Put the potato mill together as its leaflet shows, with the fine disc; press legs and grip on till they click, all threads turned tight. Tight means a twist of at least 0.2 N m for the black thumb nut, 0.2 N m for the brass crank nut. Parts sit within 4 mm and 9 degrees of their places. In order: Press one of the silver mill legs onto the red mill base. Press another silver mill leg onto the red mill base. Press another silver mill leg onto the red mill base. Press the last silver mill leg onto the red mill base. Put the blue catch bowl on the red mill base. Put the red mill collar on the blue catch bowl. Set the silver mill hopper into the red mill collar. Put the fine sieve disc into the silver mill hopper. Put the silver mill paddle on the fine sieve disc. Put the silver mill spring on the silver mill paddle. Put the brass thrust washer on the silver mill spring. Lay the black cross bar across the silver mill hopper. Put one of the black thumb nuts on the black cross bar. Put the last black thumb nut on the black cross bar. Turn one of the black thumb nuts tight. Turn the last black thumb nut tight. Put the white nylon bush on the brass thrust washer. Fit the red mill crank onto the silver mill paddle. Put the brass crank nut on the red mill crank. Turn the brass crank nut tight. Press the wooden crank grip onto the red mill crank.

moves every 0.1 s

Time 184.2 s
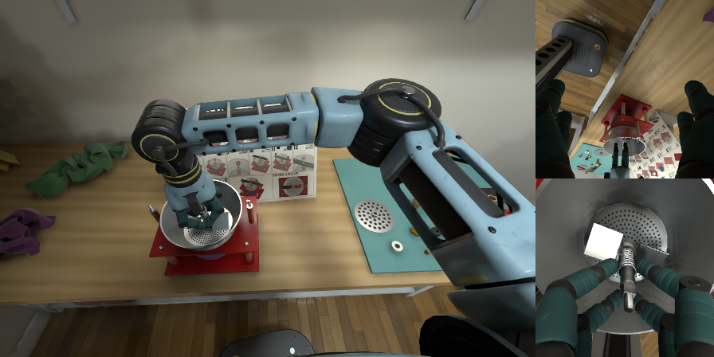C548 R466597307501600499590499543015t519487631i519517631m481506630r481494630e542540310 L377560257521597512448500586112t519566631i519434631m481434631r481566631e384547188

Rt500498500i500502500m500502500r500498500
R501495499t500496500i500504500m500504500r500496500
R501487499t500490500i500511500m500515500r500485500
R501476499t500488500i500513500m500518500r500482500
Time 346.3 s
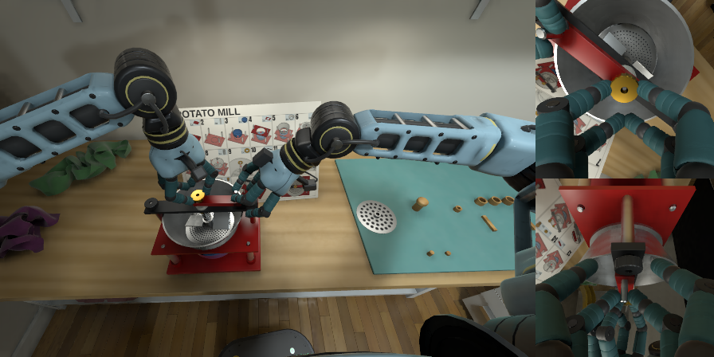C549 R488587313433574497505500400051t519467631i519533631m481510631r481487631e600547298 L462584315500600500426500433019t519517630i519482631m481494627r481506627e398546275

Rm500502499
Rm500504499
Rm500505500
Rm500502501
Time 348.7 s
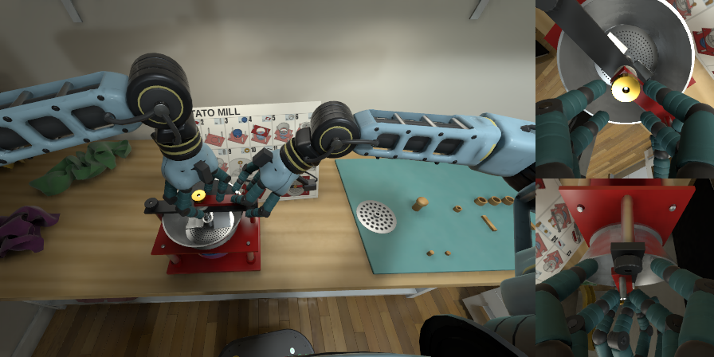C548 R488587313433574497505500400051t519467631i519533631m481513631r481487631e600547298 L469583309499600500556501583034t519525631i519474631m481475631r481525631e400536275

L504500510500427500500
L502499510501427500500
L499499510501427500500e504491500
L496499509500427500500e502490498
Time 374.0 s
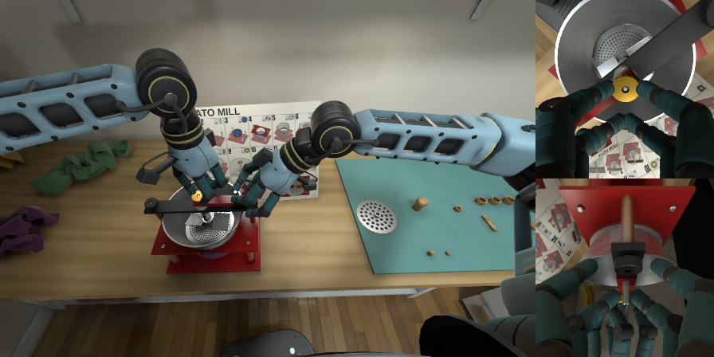C549 R488587313433574497505500400051t519467631i519533631m481513631r481487631e600547298 L468584315500600499420500560018t519517629i519484630m481495626r481505627e402532276

Rm500497501 L505499490500566500500
Rm500497500 L503499489500566500500
Rm500497499 L501499489501566500500
Rm500499499 L499499488501566500500
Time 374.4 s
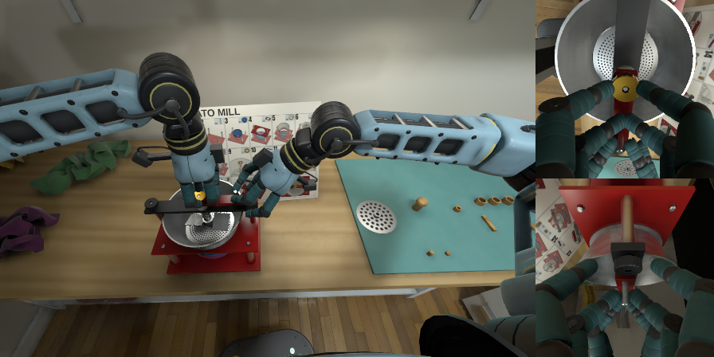C549 R488587313433574497505500400051t519467631i519533631m481511632r481487631e600547298 L470584311500600500496500600018t519518629i519484630m481495626r481505627e402535276

Rm500502499 L497499488500566500500
Rm500504499 L495499489500566500500
L494499491500566500500e493506496
L492499492500566500500e493504495
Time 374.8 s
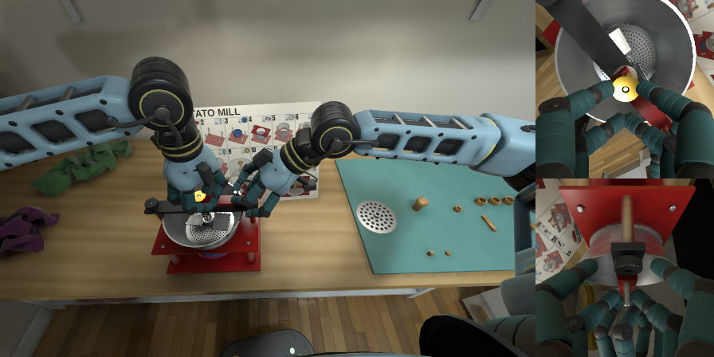C549 R488587313433574497505500400051t519467631i519533631m481515631r481487631e600547298 L468584308500600500569500573018t519518630i519484630m481495626r481505627e400538275

Rm500499499 L491499493500566500500
Rm500496500 L491498495500561500500
Rm500495500 L494498497501542500500
Rm500496501 L497499498
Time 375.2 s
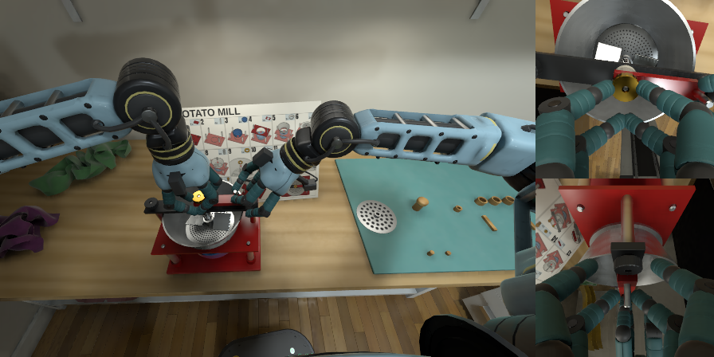C549 R488586313433574497505500400051t519467631i519533631m481514631r481487631e600547298 L466584307500600500599500516018t519518630i519484630m481495626r481505627e397539274

Rm500496501 L499499499501507500500
Rm500497500
L500498499500500500500
Rm500500499
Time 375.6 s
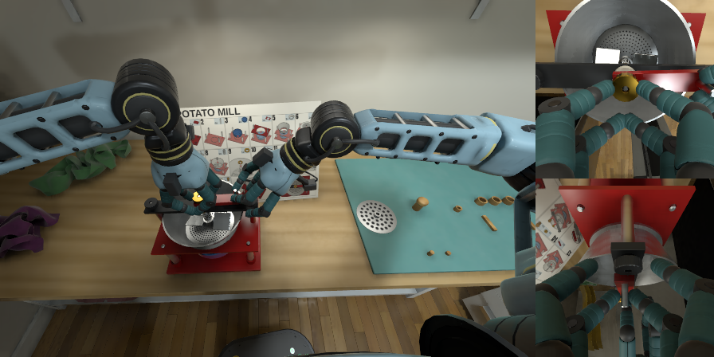C549 R488587313433574497505500400051t519467631i519533631m481511632r481487631e600547298 L465584307500600500600500504018t519518630i519484630m481495626r481505627e397539274

Rm500503499 L499498498500505500500
Rm500504499 L497499499500520500500
Rm500504499 L495499499500534500500
L493499500500542500500
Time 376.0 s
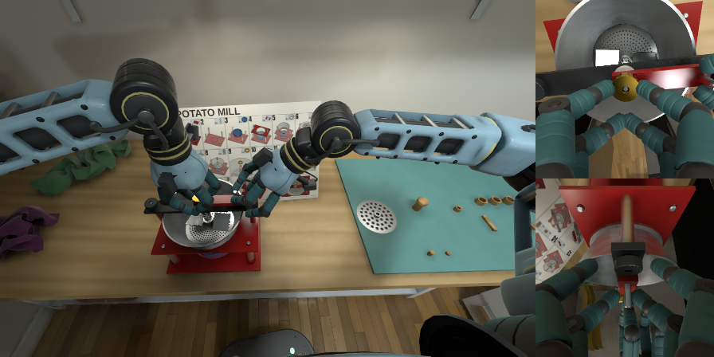C549 R488587313433574497505500400051t519467631i519533631m481515631r481487631e600547298 L465584307499600500599501486018t519518629i519484630m481495626r481505627e397540273

Rm500498499 L493498501501545500500
Rm500494499 L493498502501546500500
Rm500495500 L494498502500546500500e497503498
Rm500496501 L495499503500546500500e497502498
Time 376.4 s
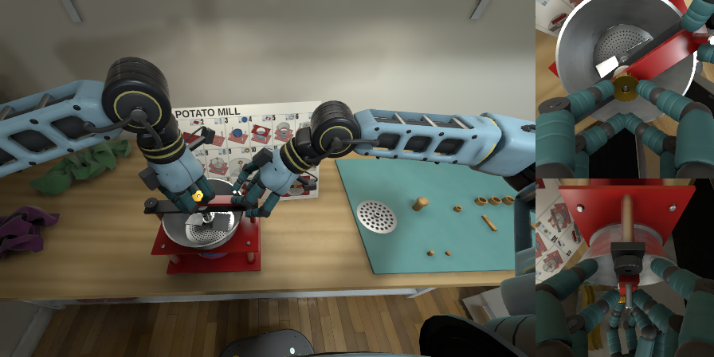C549 R488587313433574497505500400051t519467631i519533631m481515631r481487631e600547298 L462584308500600501577501437018t519518629i519483630m481495626r481505627e396542273

Rm500496501 L495499504500545500500
Rm500495500 L496499505500546500500
Rm500492498 L497498505500546500500
L498498505500547500500
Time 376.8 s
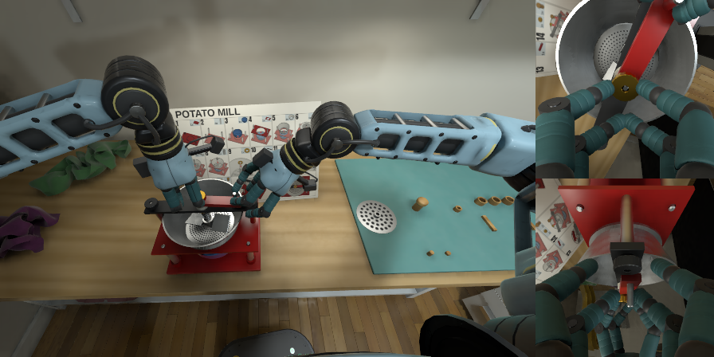C549 R488587313433574496505500400051t519467631i519533631m481516633r481487631e600547298 L461584310500600501540501408018t520517629i519483630m481495626r481505627e395543273

L499498505500546500500
L500499504500547500500t498472486i501544468r500470476
L501499504500541500500
L501499501500528500500t498473486i501544467
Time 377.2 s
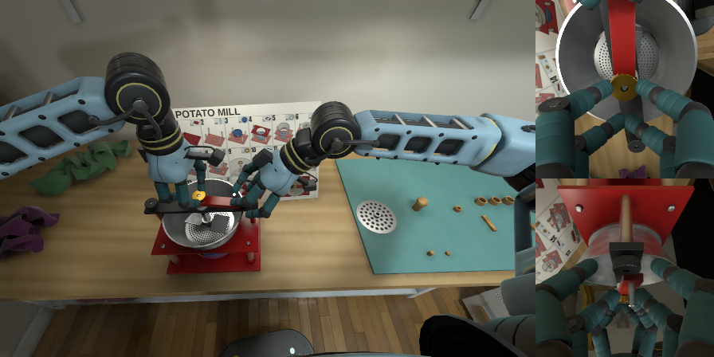C549 R488587312433574496505500400051t519467631i519533631m481518634r481487631e600547298 L460584312500600501482501402018t520517629i519482631m481495626r481505627e396545273

Li501545467
Rm500491498 Li501545467
Rm500490497 Li502545467
Li502545467
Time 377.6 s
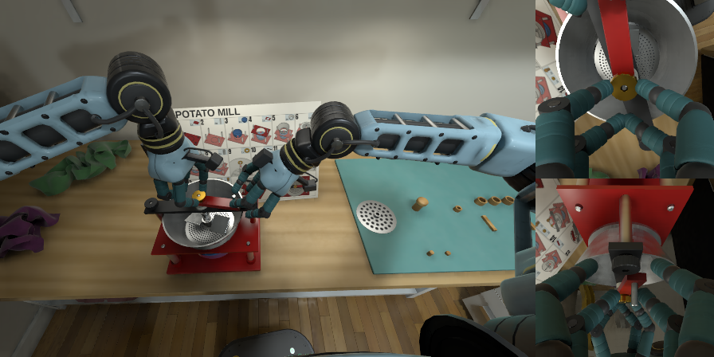C549 R488587312433574496506500400051t519467631i519533631m481521634r481487631e600547298 L460584313500600501472501404019t520517629i519482631m481495626r481505627e396545274

Rt500504500i500496500m500510496r500484500 L500499497499501499500t499483493i501531484m500520487r500480487
R500499501m500511495 L500498496499497499500t500497499i500506498m500504498r500496498
R501499501t500504500m500509495 L500497496499495500500t500502500i500498500m500498500r500502500
Rm500504496 L500497497500495500500t500504500i500496500m500496500r500504500
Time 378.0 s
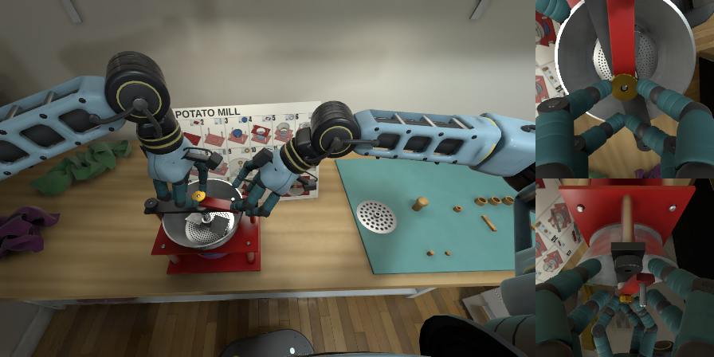C549 R488587313433574496505500400044t519470631i519530631m481532631r481474632e600547298 L460584312500600500475500403022t520518630i519481631m481494627r481507627e396545273

R502498499m500501498 L500491498t500508500i500493499m500488501r500512501
Rm500498500 L500479498t499517501i500485499m500479503r500521503e502488500
R503495499m500497502 L496466498500493500500t499512501i500488500m500479504r500521503e501474496
R508490499m500497502 L485457496500478501500t499506501i500492500m500484503r500516502e496464488
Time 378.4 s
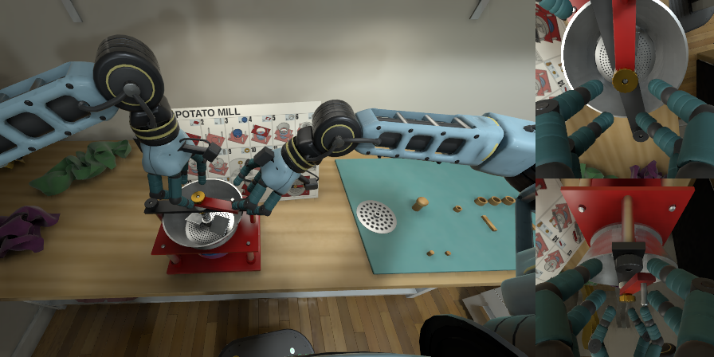C549 R489586313433574497505500400043t519471631i519529631m481532629r481471631e600547298 L460578312500600501479501402047t520532631i519469631m481477630r481523630e396541273

R515483499 L474459494500462502500i500498500m500490501r500509501e490464480
R521476499m500498501 L465473491500449503500t499500500e484475475
R526478500500502499500 L460487490499442503500m500497500e481488474
R532490503500505496500 L458497491499439503500r500502500e480498475
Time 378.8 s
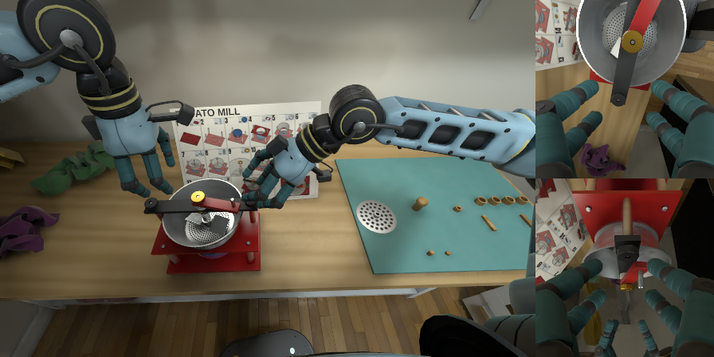C548 R495579313433574497504500400042t519471631i519529631m481529631r481471631e605545294 L450567310498600500532501405050t519533631i519467631m481468631r481532631e391531265

R542505508499510493500 L457500492498438502500e481501475
R555516513499515490500 L457501492498438502500e482502475
R567522515498519488500 L457501491497438502500
R573525515498521487500 L458501490497438502500
